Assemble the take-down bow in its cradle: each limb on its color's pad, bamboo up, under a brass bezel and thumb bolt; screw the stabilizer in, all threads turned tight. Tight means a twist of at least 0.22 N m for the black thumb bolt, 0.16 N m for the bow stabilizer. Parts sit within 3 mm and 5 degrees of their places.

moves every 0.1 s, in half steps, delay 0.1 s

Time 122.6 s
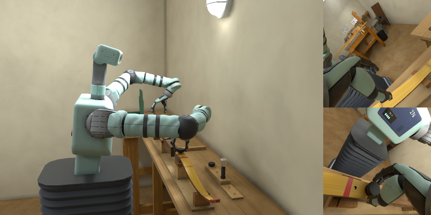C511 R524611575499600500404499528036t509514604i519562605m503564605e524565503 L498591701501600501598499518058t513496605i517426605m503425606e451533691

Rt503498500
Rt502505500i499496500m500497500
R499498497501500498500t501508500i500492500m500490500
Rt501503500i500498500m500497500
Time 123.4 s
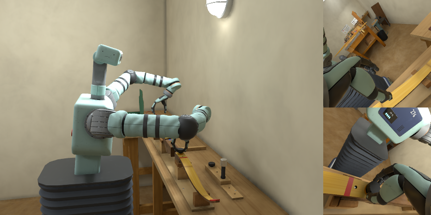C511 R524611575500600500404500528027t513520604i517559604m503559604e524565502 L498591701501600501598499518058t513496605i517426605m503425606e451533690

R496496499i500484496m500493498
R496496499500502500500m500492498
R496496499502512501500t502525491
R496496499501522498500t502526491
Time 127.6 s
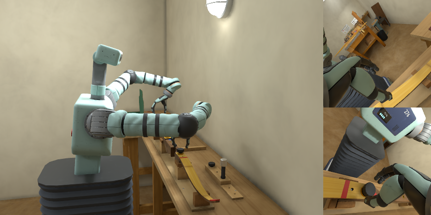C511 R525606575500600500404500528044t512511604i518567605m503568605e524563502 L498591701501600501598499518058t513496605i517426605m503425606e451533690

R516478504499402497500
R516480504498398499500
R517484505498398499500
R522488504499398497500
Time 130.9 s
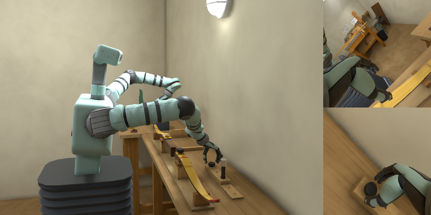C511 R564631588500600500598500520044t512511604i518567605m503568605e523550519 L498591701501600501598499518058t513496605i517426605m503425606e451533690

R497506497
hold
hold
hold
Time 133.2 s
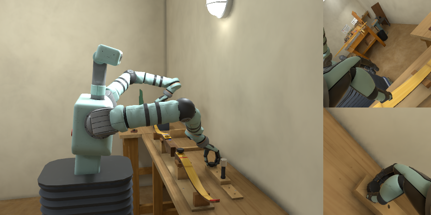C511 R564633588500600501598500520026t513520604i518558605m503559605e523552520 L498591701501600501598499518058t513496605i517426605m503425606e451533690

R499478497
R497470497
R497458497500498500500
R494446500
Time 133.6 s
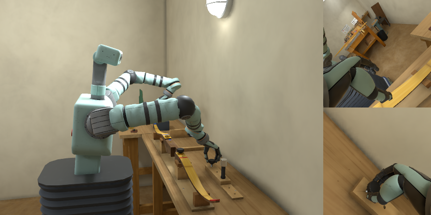C511 R564629588500600501598500520026t513520604i518558605m503559605e523549519 L498591701501600501598499518058t513496605i517426605m503425606e451533690

R484440502500492500500
R474436507500484500500e494468483
R461436512500478500500
R449440514500472500500
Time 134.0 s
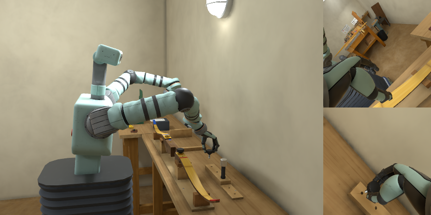C511 R560616589500600501596500528026t512520604i518558605m503559605e521541516 L498591701501600501598499518058t513496605i517426605m503425606e451533690

R442442516500466500500
R439444519499464502500
R438450516499464502500
R437462514500464500500
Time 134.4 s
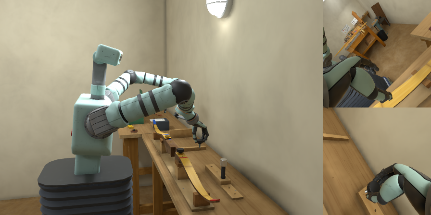C511 R548604593500600500586500551026t512520604i518558605m503559605e519533512 L498591701501600501598499518058t513496605i517426605m503425606e451533690

R435474511502464501500
R432488508501464503500
R431496505499466502500
R433500506500466500500
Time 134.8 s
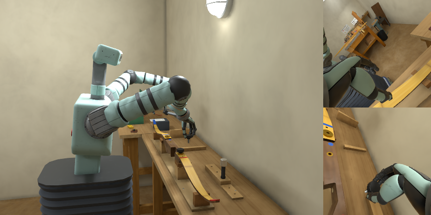C511 R533600596500600501569499572026t512520604i518558605m503559605e517530508 L498591701501600501598499518058t513496605i517426605m503425606e451533690

R438502504500468500500
R445502502499472502500
R461500502501480503500
R477498499502488501500
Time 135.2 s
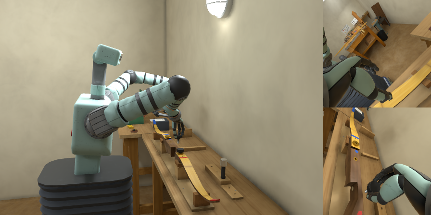C511 R521600597500600501550499587026t512520604i518558605m503559605e517529507 L498591701501600501598499518058t513496605i517426605m503425606e451533690

R488498497500494500500
hold
hold
hold
B500503500
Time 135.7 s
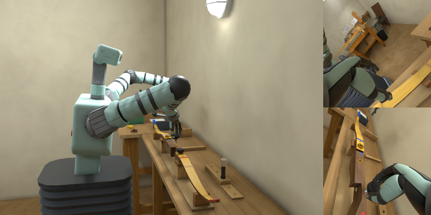C511 R519600597500600500548500588026t512520604i518558605m503559605e517529507 L498591701501600501598499518058t513496605i517426605m503425606e451533690

B500513500
B500527500
B500540499
B500550499
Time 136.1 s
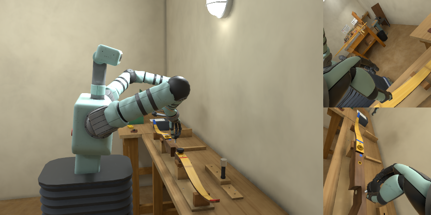C511 R518600603500600501548499588026t512520604i518558605m503559605e515529518 L497590707501600501598499518058t513496605i517426605m503425606e449533701

B500557499
B500559500
B501556500
B501551499
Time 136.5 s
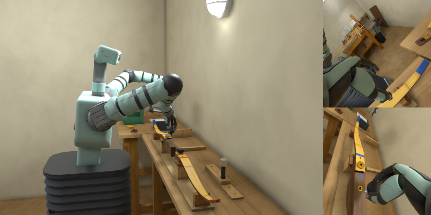C511 R513600630500600500548500588026t512520604i518558605m503559605e510529542 L492591734501600500598499518058t513496605i517426605m503425606e445533725

B500541499
B500530500
B500516500
hold
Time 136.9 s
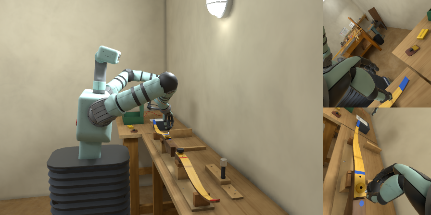C511 R510600645500600500548500588026t512520604i518558605m503559605e508529553 L489591749501600500598499518058t513496605i517426605m503425606e443533737

hold
hold
hold
hold
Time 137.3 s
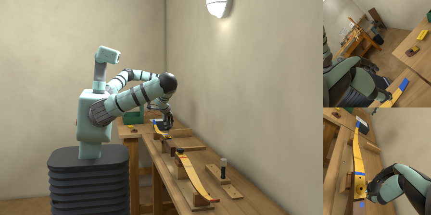C511 R510600644500600501548499588026t512520604i518558605m503559605e508529555 L489590748501600501598499518058t513496605i517426605m503425606e442533739

hold
hold
hold
hold
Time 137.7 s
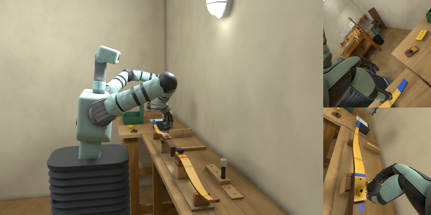C511 R510600646500600500548500588026t512520604i518558605m503559605e508529555 L489591750501600500598499518058t513496605i517426605m503425606e442533739

Re494488509
Re484466519
R497496501t503519494e478456524
Re479460522
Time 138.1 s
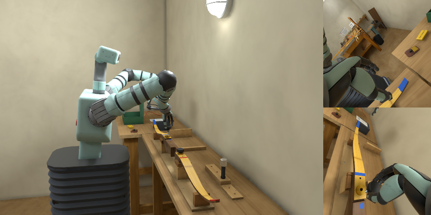C511 R510600645500600501548500588026t512520604i518558605m503559605e505523558 L489591749501600501598499518058t513496605i517426605m503425606e442533739

hold
Re495492507
hold
hold
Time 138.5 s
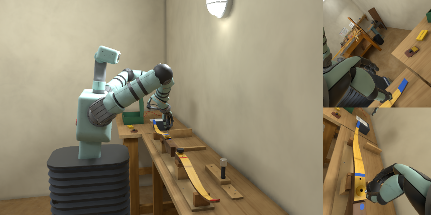C511 R510600645500600501548500588026t514520604i518558605m503558605e503520559 L489591749501600501598499518058t513496605i517426605m503425606e442533738

hold
Rt501519495i499487496
R496500499
R496504500
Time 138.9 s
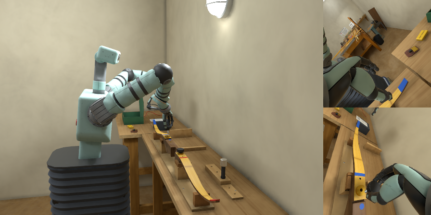C511 R510600645500600500548500588026t514520604i518558605m503558605e503520560 L489591749501600501598499518058t513496605i517426605m503425606e442533739

R495506502
R495506502500498500500
R493506502
R493506502
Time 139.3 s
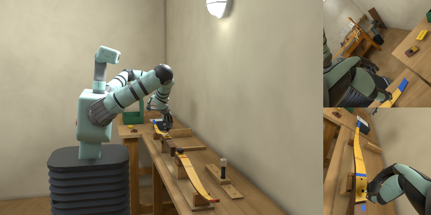C511 R509602646500600500548500588026t513519604i518558605m503558605e503521561 L489591749501600501598499518058t513496605i517426605m503425606e442533739

R496506500
R497506501
R500504500
R500504500t500520495
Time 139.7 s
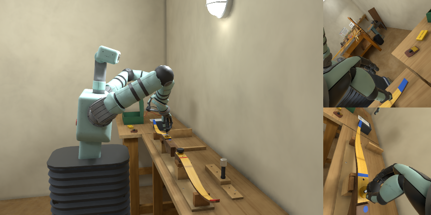C511 R509604647500600500547500588026t513519604i518558605m503558605e504522562 L489591749501600501598499518058t513496605i517426605m503425606e442533739

R499504497
R500504496
R500504496
R498504495
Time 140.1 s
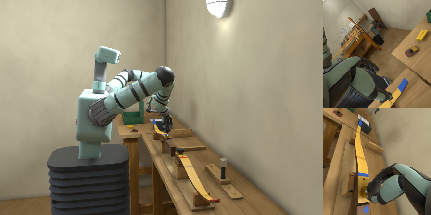C511 R509605647500600500547500588026t512519604i518558605m503558605e505523562 L489591749501600501598499518058t513496605i517426605m503425606e442533739

R497506497
R497508497
R499508497
R499508497
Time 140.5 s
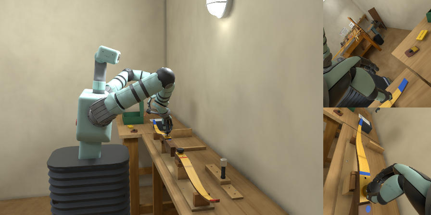C511 R509607647500600500547500588026t512519605i518558605m503558605e505525563 L489591749501600501598499518058t513496605i517426605m503425606e442533739

R497506497
R497504497
Rt502521494
hold
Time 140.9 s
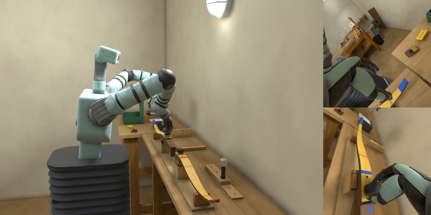C511 R509609647500600500547500588026t512519605i518558605m503558605e506526563 L489591749501600501598499518058t513496605i517426605m503425606e442533739

hold
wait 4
R499496497500522500500
R499494497500550500500
R499496497501576498500
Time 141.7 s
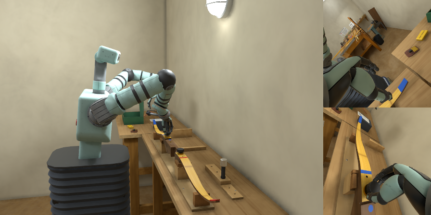C511 R509610647500600500553500585026t512519604i518558605m503558605e506526564 L489591749501600501598499518058t513496605i517426605m503425606e442533739

R499496497501598498500
R499494497500608500500
R499494497498610499500
R499496497499610497500
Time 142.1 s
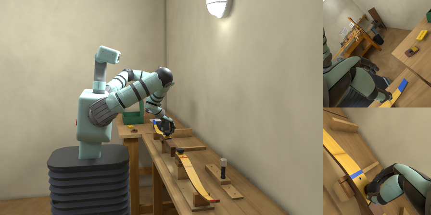C511 R510610647499600501595501532026t512519604i518558605m503558605e503525578 L489591749501600501598499518058t513496605i517426605m503425606e442533739

R497496497499610497500
R497494497501610498500
R497494497500610500500t504520494i499488497
R497496497500608500500
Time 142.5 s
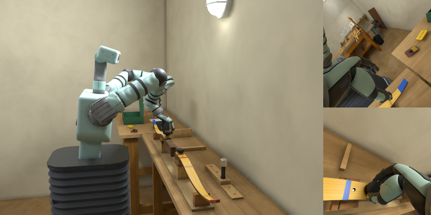C511 R510610647500600501587500452026t511519604i518558605m503558605e497527594 L489591749501600501598499518058t513496605i517426605m503425606e442533738

R495496496500608500500
R495494496500608500500
R495496496500608500500
R496496499500608500500
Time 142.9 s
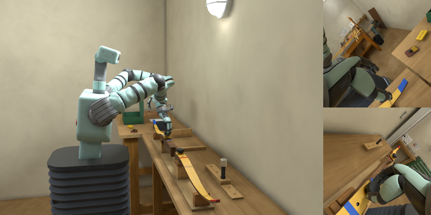C511 R510610646500600500523500403026t514520604i518558605m503558605e495535603 L489591749501600501598499518058t513496605i517426605m503425606e442533738

R494496498500608500500
R495496496500608500500
R495496496500608500500t500520494
R495496496500608500500e548552439
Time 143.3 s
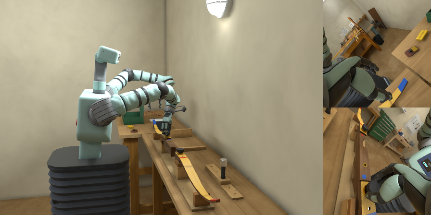C511 R510610646500600500436500423026t514520604i518559605m503558605e502546599 L489591749501600501598499518058t513496605i517426605m503425606e442533739

R495496496500608500500
R494496498500608500500
R494496498500608500500
R494496498500610500500
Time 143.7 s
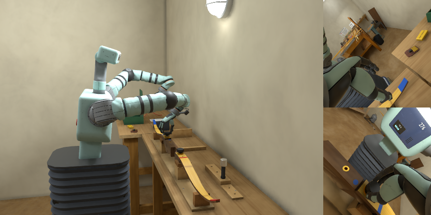C511 R509610646501600500400501495026t514519604i518558605m503558605e512557579 L489591749501600501598499518058t513496605i517426605m503425606e442533739

R494496498502610501500
R496496499502610501500
R496496499502608501500
R496496500502598501500
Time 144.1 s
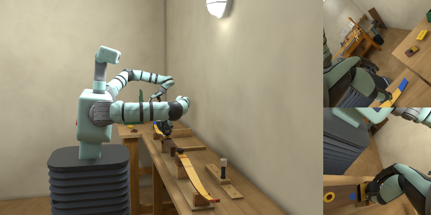C511 R509610646501600500429501570026t513519604i518558605m503558605e515563558 L489591749501600500598499518058t513496605i517426605m503425606e442533739

R496496500502586501500
R498496499502568501500
R498496499500550500500
R498496499500528500500
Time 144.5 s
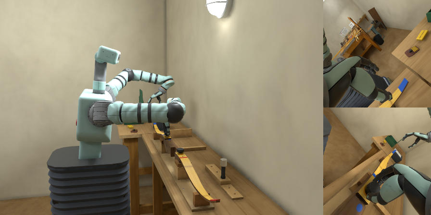C511 R509610646500600500476500597026t512519604i518557605m503558605e514561551 L489591749501600501598499518058t513496605i517426605m503425606e442533739

hold
hold
hold
Rt501511498i500494499m500496499
R496496499500498500500t499500500i500499500m500499500
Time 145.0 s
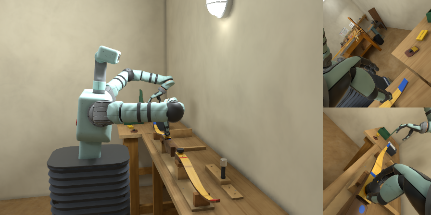C511 R509610646500600500488500599026t512519604i518557605m503558605e514560551 L489591749501600501598499518058t513496605i517426605m503425606e442533739

R496496499500492500500t500499500i500501500m500501500
R497496497500482500500t500499500i500502500m500502500
R498498495500462500500t500499500i500502500m500503500
R498498495498442499500t500498500i500503500m500503500
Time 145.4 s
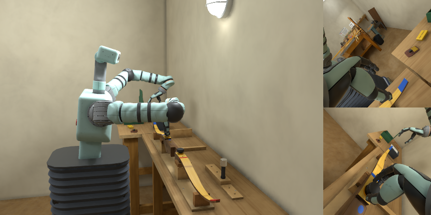C511 R509610646500600500472500596031t512516605i518560605m503560605e514561552 L489591749501600501598499518058t513496605i517426605m503425606e442533739

R500498496498418499500t500495500i500506500m500505500
R501498498500396500500t501497500
R498496499502388501500
R499496497500386500500
